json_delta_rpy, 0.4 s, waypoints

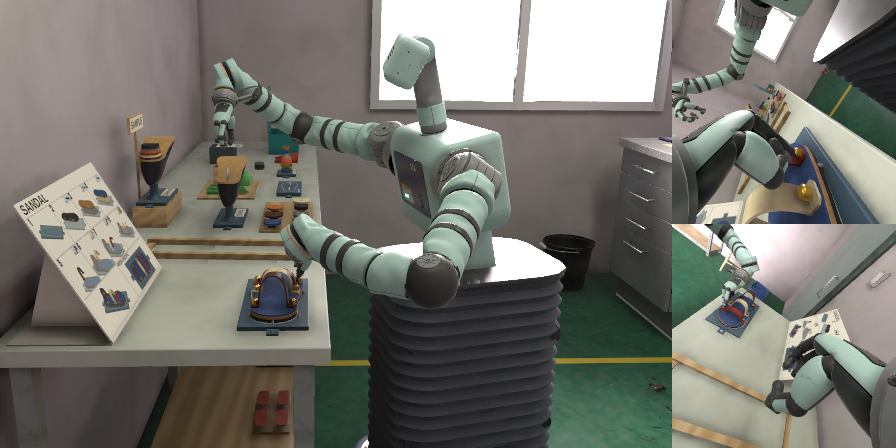R 525 -274 277, -9 4 -99, 46 89 0, 12, tips 15 22 90, 15 57 92, 5 37 62. L 412 77 49, 12 -39 -91, 29 89 -34, 0, tips 17 -38 67, 14 -43 106, 5 -37 63. Base. Camera 684 1435 548, -24 -93 -27, -97 25 1

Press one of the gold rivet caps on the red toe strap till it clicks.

{"right": {"position": {"x": 0.5, "y": -0.4, "z": 0.8}, "grip": 0.15, "thumb": {"thumb_x": 0.0, "thumb_y": -0.1, "thumb_z": 0.0}, "index": {"index_x": 0.1, "index_y": 0.2, "index_z": -0.7}, "middle": {"middle_x": 0.0, "middle_y": 0.0, "middle_z": -0.3}}, "left": {"position": {"x": -4.3, "y": 28.0, "z": 18.0}, "rotation": {"roll": 1.0, "pitch": -0.1, "yaw": 0.0}, "thumb": {"thumb_x": 0.3, "thumb_y": -0.1, "thumb_z": 0.1}, "index": {"index_x": 0.8, "index_y": 4.0, "index_z": -1.6}, "middle": {"middle_x": 0.1, "middle_y": -0.1, "middle_z": 0.3}}, "base": {"forward": 0.0, "left": -0.1, "turn_left": 0.0}}
